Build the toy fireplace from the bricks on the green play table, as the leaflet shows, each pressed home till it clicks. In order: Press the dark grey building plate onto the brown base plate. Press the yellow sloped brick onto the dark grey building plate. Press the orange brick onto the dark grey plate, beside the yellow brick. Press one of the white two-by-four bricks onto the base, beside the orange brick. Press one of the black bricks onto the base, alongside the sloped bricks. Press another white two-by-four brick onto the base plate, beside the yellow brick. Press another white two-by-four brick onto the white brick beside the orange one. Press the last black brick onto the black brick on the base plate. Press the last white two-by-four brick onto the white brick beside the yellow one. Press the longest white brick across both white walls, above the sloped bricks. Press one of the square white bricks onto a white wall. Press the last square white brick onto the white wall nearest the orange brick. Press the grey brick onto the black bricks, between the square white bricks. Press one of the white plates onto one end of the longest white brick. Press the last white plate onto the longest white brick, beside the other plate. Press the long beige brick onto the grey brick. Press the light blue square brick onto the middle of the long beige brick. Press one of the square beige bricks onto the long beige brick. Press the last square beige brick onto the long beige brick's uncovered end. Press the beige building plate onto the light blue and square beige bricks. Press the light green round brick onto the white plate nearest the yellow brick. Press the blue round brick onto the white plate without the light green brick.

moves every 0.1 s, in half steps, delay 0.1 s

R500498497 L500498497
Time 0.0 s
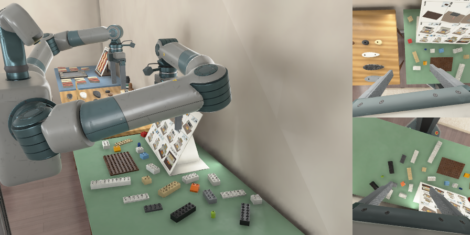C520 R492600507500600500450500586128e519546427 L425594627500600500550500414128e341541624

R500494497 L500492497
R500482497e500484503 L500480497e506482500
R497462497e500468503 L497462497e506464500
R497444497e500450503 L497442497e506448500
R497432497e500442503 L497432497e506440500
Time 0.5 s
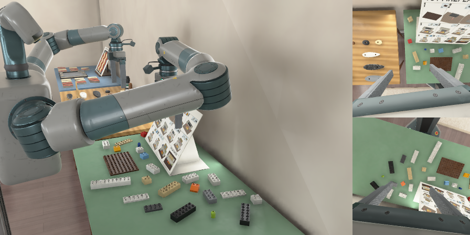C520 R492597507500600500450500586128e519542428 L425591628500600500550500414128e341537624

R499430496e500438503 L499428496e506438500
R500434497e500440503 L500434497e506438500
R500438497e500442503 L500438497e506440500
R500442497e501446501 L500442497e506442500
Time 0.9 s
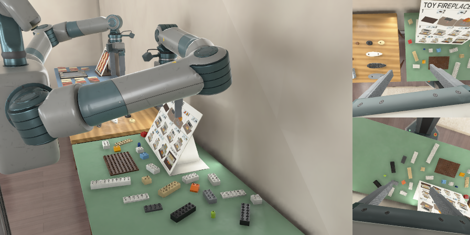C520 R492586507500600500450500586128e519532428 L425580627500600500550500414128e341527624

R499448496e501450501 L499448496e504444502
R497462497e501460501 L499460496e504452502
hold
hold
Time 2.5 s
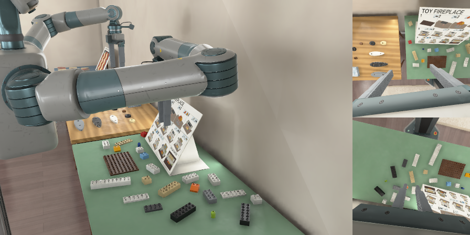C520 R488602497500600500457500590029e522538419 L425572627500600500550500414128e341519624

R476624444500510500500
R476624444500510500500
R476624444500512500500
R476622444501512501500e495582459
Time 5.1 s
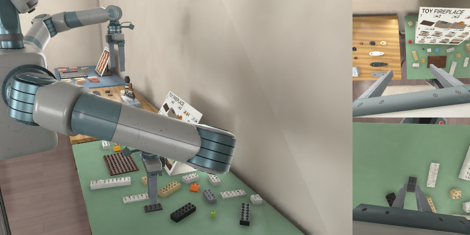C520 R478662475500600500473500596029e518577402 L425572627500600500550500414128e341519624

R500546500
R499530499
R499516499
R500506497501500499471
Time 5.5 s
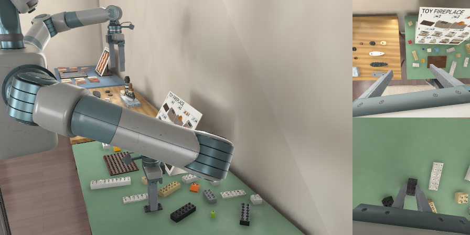C520 R478668475500600500473500596029e517581402 L425572627500600500550500414128e341519624

hold
hold
hold
hold
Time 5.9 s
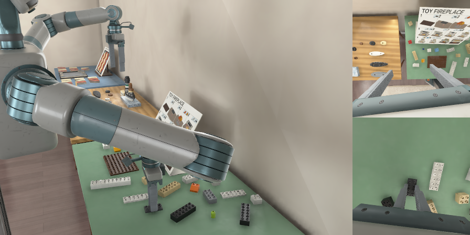C520 R478669475500600500473500596024e517581402 L425572627500600500550500414128e341519624

hold
R499490499
R499476499
R499458499
R499446501500502500500
R489444515500508500500
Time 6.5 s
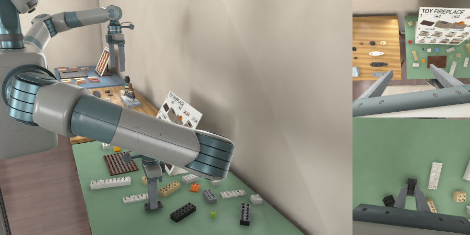C520 R478665475501600500473500596024e517580402 L425572627500600500550500414128e341519624

R478448533499518501500e512480549
R463464560499530501500e510498585
R450478582500542500500
R441490596500548500500
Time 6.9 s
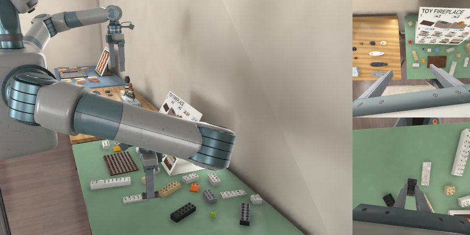C520 R474658483500600500486500599024e519577413 L425572627500600500550500414128e341519624

R438494602500552500500
R435496601503552500500
R437498603503554500500
R435498604503552500500
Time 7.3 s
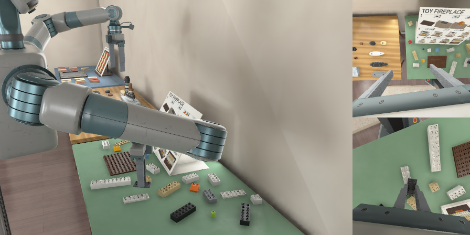C520 R464657499500600500515500599024e516584433 L425572628500600500550500414128e341519624

R435498604503552500500
R435496604501552499500
R437496603501554499500
R437496603501554499500
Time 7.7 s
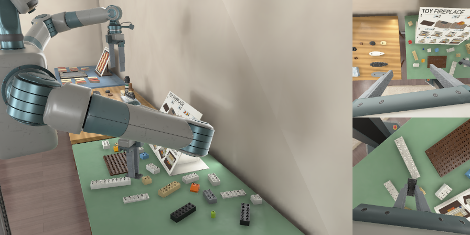C520 R454657516500600500543500590024e510589453 L425572628500600500550500414128e341519624

R437496603503554500500
R435496601503552500500
R435496604503552500500
R435496604501552499500
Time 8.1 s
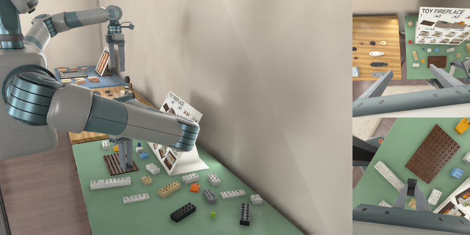C520 R444657533500600500567500574024e500593469 L425572627500600500550500414128e341519624

R435496604500554500500
R437496603503554500500
R438500599503552500500
R449510581503542500500
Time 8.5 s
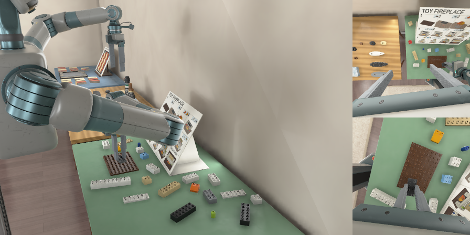C520 R435657550500600499586500551024e488596484 L425572628500600500550500414128e341519624

R463522560503530500500
R478528536503518500500
R489528515
R496522504
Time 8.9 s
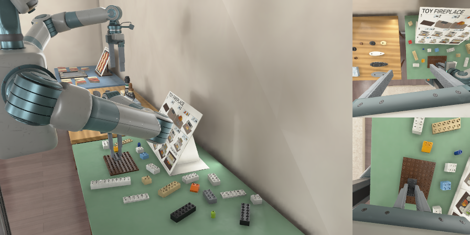C520 R430660558500600500592500539024e481598490 L425572628500600500550500414128e341519624

R497518500
R499512499
R499508499
R500504497
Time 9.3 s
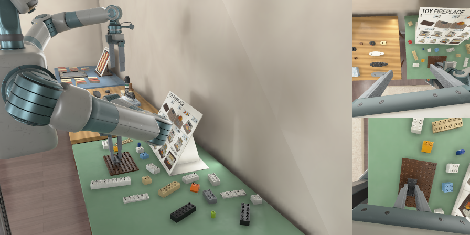C520 R430663558500600500592500538024e480599490 L425572627500600500550500414128e341519624

hold
hold
hold
R499504499
R499510501
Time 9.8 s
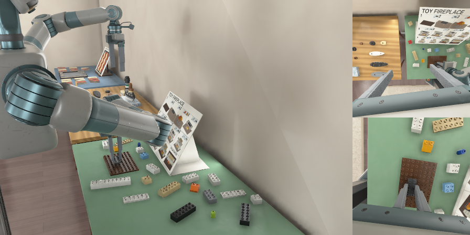C520 R430664558500600500592500538024e480599489 L425572627500600500550500414128e341519624

R499516501
R500516500
R502510496
R503502494
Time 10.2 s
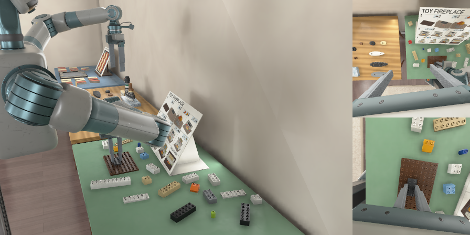C520 R430666558500600500592500538024e479600489 L425572628500600500550500414128e341519624

R501498499
R500500503
R496500501
R492500497
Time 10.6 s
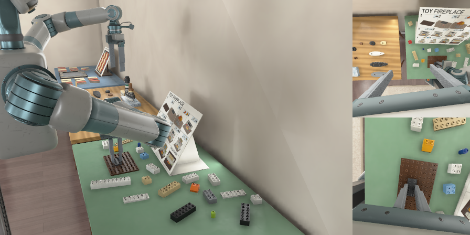C520 R430666559500600500592500539024e479600489 L425572627500600500550500414128e341519624

R496498493
R502500490
R503508494
R501518499
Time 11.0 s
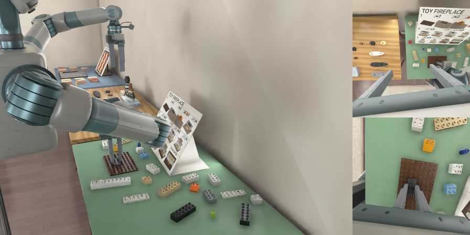C520 R430666558500600500592500539024e480601489 L425572627500600500550500414128e341519624

R500526500499500499500
R500530500
R500530500
R500526500
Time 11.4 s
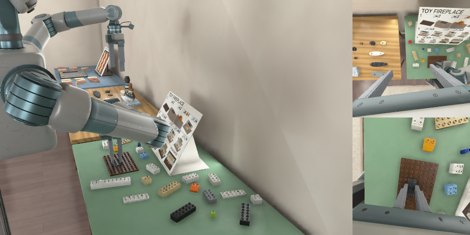C520 R430667558500600500592500539024e479601489 L425572627500600500550500414128e341519624

hold
hold
R500510500
R500498500
R500494500
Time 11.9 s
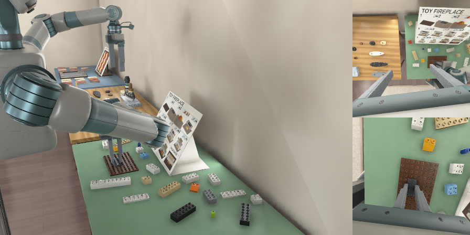C520 R430667558501600500592500539024e479601490 L425572627500600500550500414128e341519624

R500494497500500500513 L500496497501500499500
hold
hold
hold
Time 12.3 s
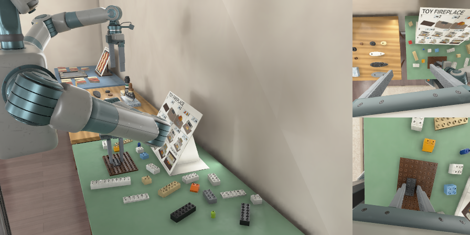C520 R430667558501600499592500539037e479600490 L425572628500600500550500414128e341519624

R499496499 L499500496500502500460
R500488500 L499512493500508500460
R501476499 L498528486500516500460
R513462488501502501500 L497550476500530500460
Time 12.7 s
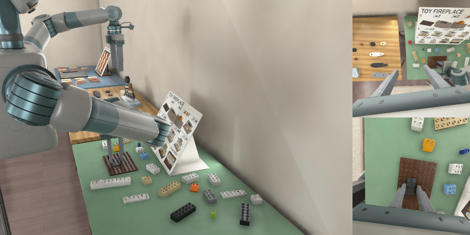C520 R430666558501600499592500539037e479600490 L425574627500600500547500412079e341519624

R533454473501504501500 L497566467500540500469
R563460451500510500500 L499578463500548500500
R590474432500514500492 L499582463500550500500
R608486419500516500500 L499584460500552500500e498528507
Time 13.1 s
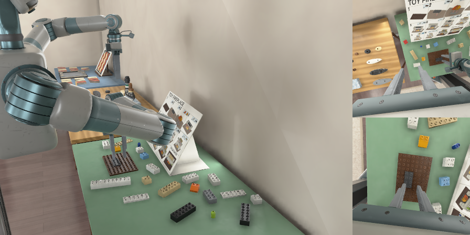C520 R438660552500600500594500535029e487597484 L425585622500600500525500403048e340524625

R615492415500516500500 L498584462500552500500
R616494411500516500500 L496586460500552500500
R616494411499516499500 L496586460500552500500
R616494411499518499500e562494387 L496586460500552500500
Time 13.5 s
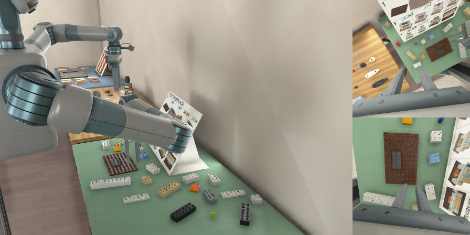C520 R456659539500600500596500526029e500596466 L424599616500600500497500400048e340529626

R618494413497518500500 L498586462499552499500
R616494411499518501500 L498586462499552499500
R619494411500516500500 L498586462499552499500
R619494411500516500500 L498586462500552500500e519522507
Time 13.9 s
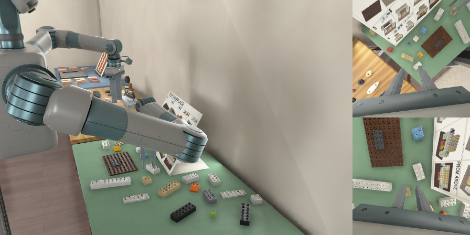C520 R475658525500600500599500517029e509594448 L424613611500600500468500405048e342533627

R618494410499516499500 L498584462501552499500e524520505
R616494411500518500500 L498584462501552499500e527520506
R616494411500518500500 L498584462500552500500e528530507
R619494411500518500500 L498586462499552499500e528544507
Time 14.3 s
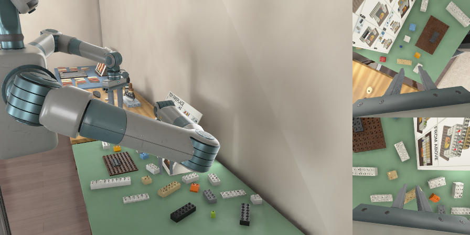C520 R493657512500600500600500508029e514591429 L424627605500600500443500418048e345537628

R619494411499516499500 L498586462499552499500
R618494413499516499500 L498586462499552499500
R618494413499516499500 L498586462500552500500
R619494411500518500500 L498586462500552500500
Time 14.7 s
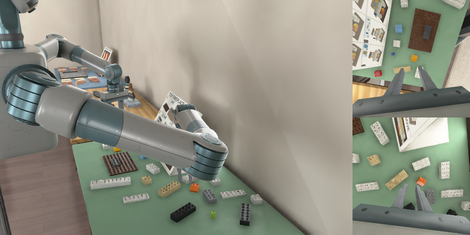C520 R512657498500600499600500498029e516587413 L424641600500600500422500438048e350543629

R619494411500518500500 L498586462500550500500
R618494410500518500500 L497580467500542497500
R618492410501516499500e500484452 L497572476500530497500e525546501
R616492411501516499500e497478440 L498556486e516542499
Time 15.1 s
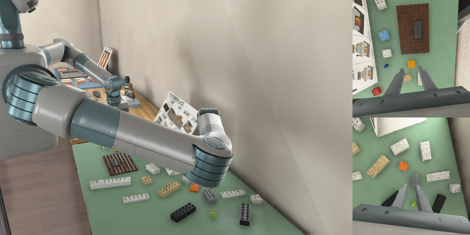C520 R531656484499600499599500489029e516583401 L424655595500600500409500458048e356549630

R610494416501516499500 L499540493500508500500
R581494438500512497500 L500524497
R546496464
R518498484
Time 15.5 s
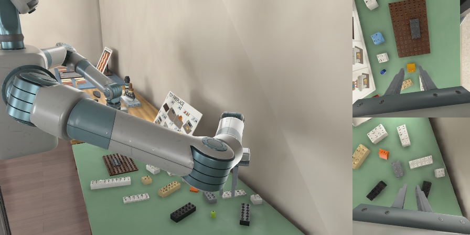C520 R546655473500600500598500482029e516580394 L424660594500600500408500462048e357553630

hold
hold
hold
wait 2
L497496497
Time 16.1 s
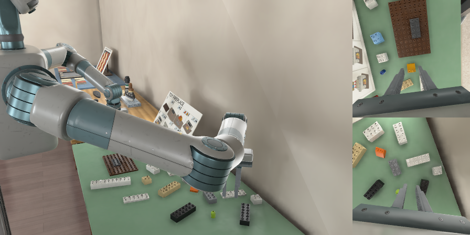C520 R546655473500600500598499481029e515580394 L424660594500600500408500462048e357553630

hold
L497496497
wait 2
L499520499500502500500
L496538498
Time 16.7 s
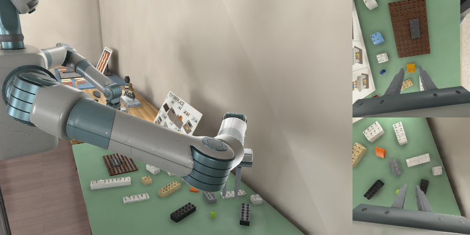C520 R546655473500600500598499481029e515580394 L424660594500600500408500462048e357554630

L496548498500504500500
L499544499
L499528499
L499514499
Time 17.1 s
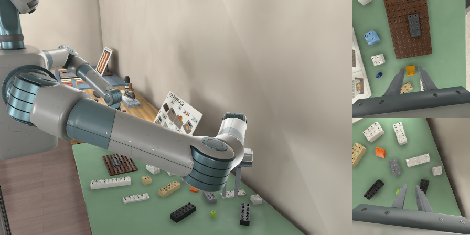C520 R546655473500600500598499481029e515580394 L423668594500600500407500463048e359557629

hold
L499500499501500499460
L499498499501500499460
L499498499500500500469
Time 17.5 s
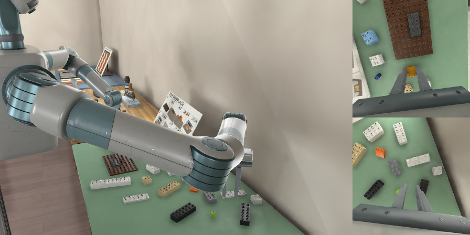C520 R546655473500600500598499481029e515580394 L423668594500600500407500463030e359558629

hold
R500498497
R510500491501502501500 L500488497
R525500480501504501500 L499478499
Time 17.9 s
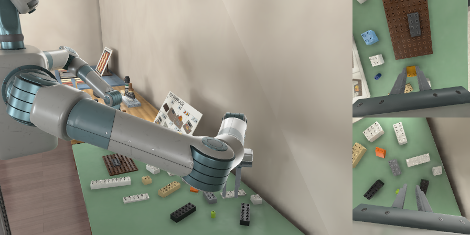C520 R547655472500600500598500481029e515580394 L423668594500600500407500463030e359557629

R546504464500508500500 L499460499
R560506454500510500500 L499448496
R559512455 L502444482
R547516463500506500500 L506446459500498500500
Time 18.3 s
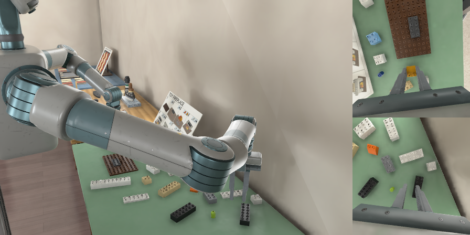C520 R555656467500600500597500477029e515580392 L423661593500600500407500463030e357555630

R530520476 L514460428e550486498
R515522487 L521474398e582492496
R506516495 L525484378
L525488370
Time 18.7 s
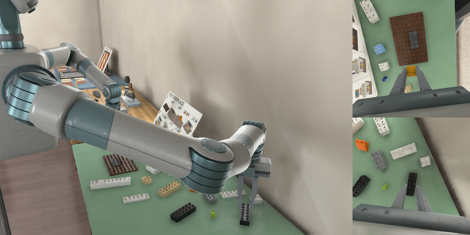C520 R559660464499600500597501476029e515581392 L426656580500600500407500463030e367553629

L524488365
L522492369
L517506393499498499500
L511520423
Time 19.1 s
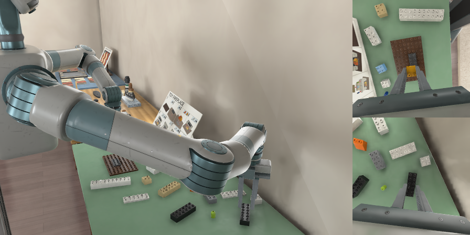C520 R559660464500600500597500476029e515581392 L430655560500600500407500462030e386557625

L506526456
L502526479
L500522492
L497518497
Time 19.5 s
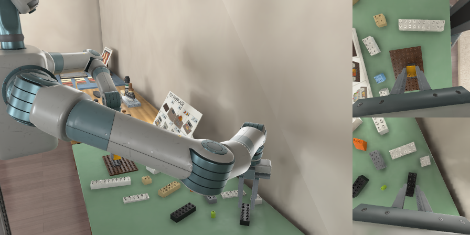C520 R559660464500600500597500476029e515581392 L431659554500600500408500462030e392561623

L499514499
hold
hold
L497502500
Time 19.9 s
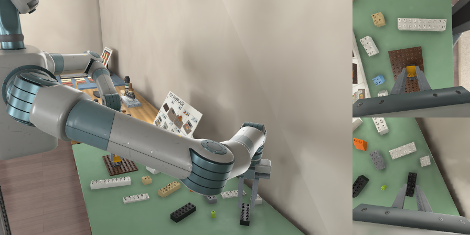C520 R559660464500600500597500476029e515581392 L431661554500600500408500462030e392563622

hold
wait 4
R497498500
R496498501
hold
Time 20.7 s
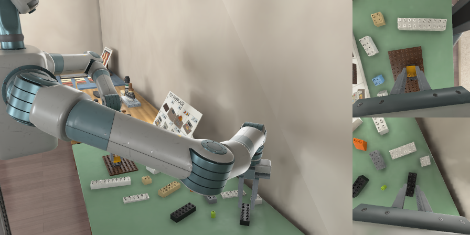C520 R559660464500600500597500476029e515581392 L431662554500600500408500462030e392563622

hold
hold
L497504500
L496512498500498500500
L494516497
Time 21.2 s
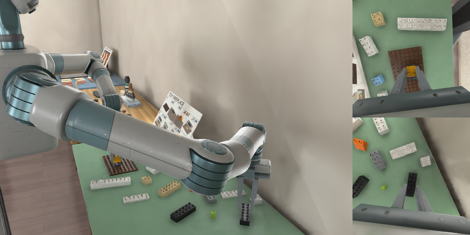C520 R559660464500600500597500476029e515581392 L431662554500600500408500461030e392563622

L496516498
L499510501
L500504503
L496500501
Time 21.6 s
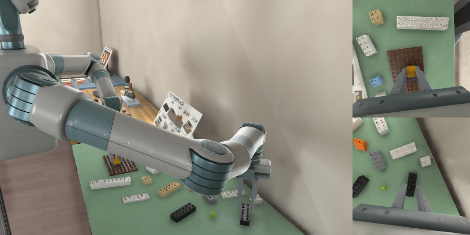C520 R559660464500600500597500476029e515581392 L431664554500600500408500461030e391565622

L493500498e504494499
L495500494e510496496
L499500493
L503500497
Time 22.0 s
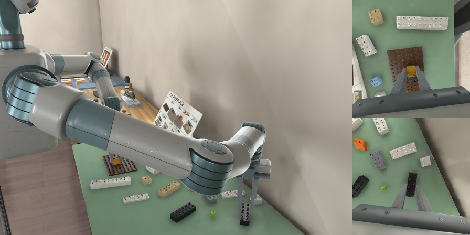C520 R559660464500600500597500476029e515581392 L430664554501600500408500461030e392564622

L503502503
L501506504
L497512503
L496516501
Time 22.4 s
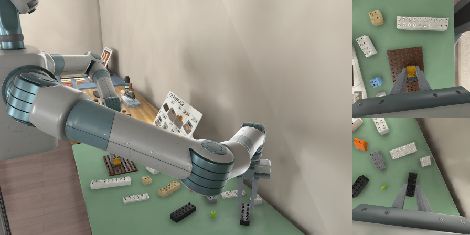C520 R559660464500600500597500476029e515581392 L431665554500600499408500461030e392564622

L496518501
L496516501
hold
hold
L496506501
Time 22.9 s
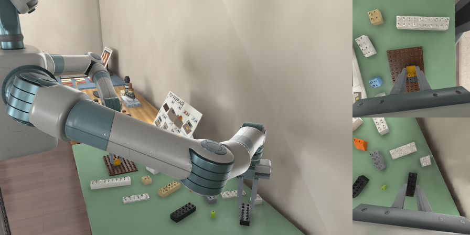C520 R559660464500600500597500476029e515581392 L431665554500600500408500461030e393565622

L496498501500500500510
L496498501500500500507
hold
hold
L497494500
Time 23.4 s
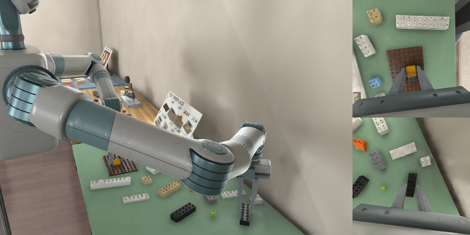C520 R559660464500600500597500476029e515581392 L431665554500600500408500461037e392565622

L499484499
L499474499
L499466499
L500464500500498500500
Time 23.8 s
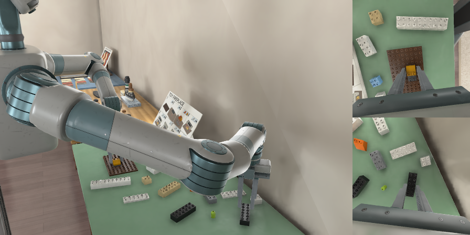C520 R559660464500600500597500476029e515581392 L430663554500600500408500461037e392563622

L509460495500490500500
L520460487500482500500
L538470476500470500500
L551482470500460500510
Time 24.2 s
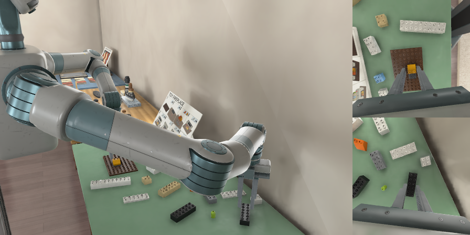C520 R559660464500600500597500476029e515581392 L432657553500600500410500456037e394560622

L560492465500452500500
L563496465500450500500
L563496462500450500500e566512465
L563498462500448500500e564512464
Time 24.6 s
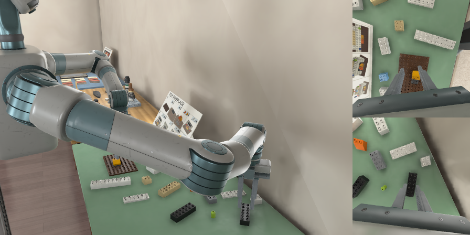C520 R559660464500600500597500476029e515581392 L442655547500600500424500434047e404562617

L561498463500448500500e560512465
L561498463500448500500e557512465
L563498465499450499500e553516463
L564498464499450499500
